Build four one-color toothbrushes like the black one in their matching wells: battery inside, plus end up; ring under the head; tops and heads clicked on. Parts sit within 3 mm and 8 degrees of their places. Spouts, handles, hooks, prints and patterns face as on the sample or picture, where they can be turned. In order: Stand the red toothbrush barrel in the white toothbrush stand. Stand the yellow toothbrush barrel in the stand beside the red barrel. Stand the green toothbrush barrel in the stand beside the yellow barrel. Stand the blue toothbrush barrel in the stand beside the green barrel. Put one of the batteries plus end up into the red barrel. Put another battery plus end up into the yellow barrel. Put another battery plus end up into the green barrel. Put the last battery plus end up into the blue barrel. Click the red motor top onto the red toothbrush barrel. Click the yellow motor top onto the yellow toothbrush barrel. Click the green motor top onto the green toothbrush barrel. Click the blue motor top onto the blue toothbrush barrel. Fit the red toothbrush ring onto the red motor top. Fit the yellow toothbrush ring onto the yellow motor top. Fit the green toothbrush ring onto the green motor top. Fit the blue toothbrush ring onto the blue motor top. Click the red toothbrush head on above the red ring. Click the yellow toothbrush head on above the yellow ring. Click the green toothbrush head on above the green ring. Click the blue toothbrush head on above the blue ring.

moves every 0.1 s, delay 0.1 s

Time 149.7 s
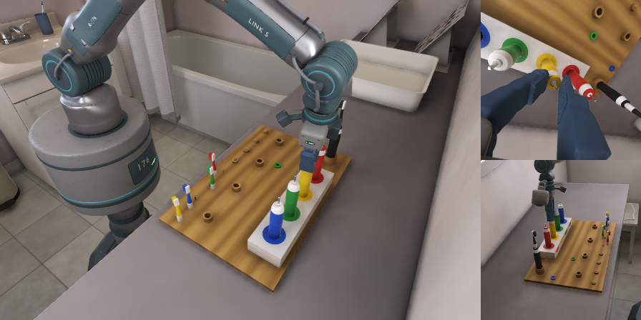C541 R542612380507597523540476589020e458511404

hold
hold
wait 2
R500497502
R501495504
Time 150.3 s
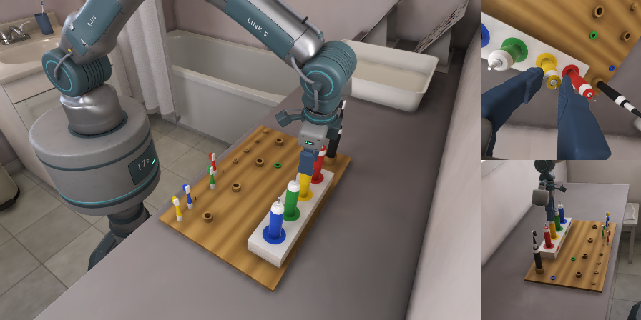C541 R542612380508597523539476589029e458511404

R500490504
R499484504500501500500
R496475510499502500500
R493472520499503500500
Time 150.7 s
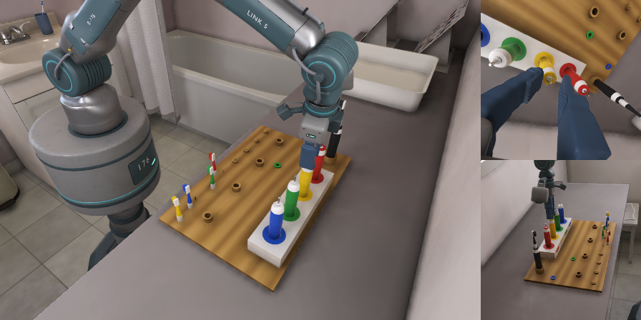C541 R542608382508597523540476588029e457510405

R489485534500503499500
R486505543500504500495
R486524545500504500500
R487532542500504500500
